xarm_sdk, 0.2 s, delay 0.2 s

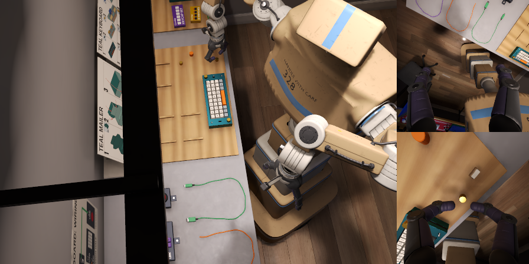R 71 -517 38, -1 0 -100, -99 -14 1, 26, tips 0 -22 130, 0 21 131. L 353 207 472, 0 0 -100, 0 -100 0, 126, tips 0 75 146, 0 -74 147. Base. Camera 721 395 1633, -21 -37 -91, -83 56 -3
right.set_servo_cartesian([70.9, -516.7, 37.8, 179.3, 0.1, -82.2])
right.set_gripper_position(178)
right.move_thumb(0.0, -21.9, 129.8)
right.move_index(0.0, 21.1, 130.7)
left.set_servo_cartesian([352.7, 207.0, 472.3, -180.0, 0.1, 0.0])
left.set_gripper_position(850)
left.move_thumb(0.0, 74.6, 146.0)
left.move_index(0.0, -74.0, 146.6)
base.move(0.0, 0.0, 0.0)

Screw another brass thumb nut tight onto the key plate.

right.set_servo_cartesian([69.3, -516.7, 29.2, 179.3, 0.1, -82.2])
right.set_gripper_position(176)
right.move_index(0.0, 21.4, 131.0)
left.set_servo_cartesian([352.5, 207.1, 472.3, -180.0, 0.1, 0.0])
base.move(0.2, 0.1, 0.0)
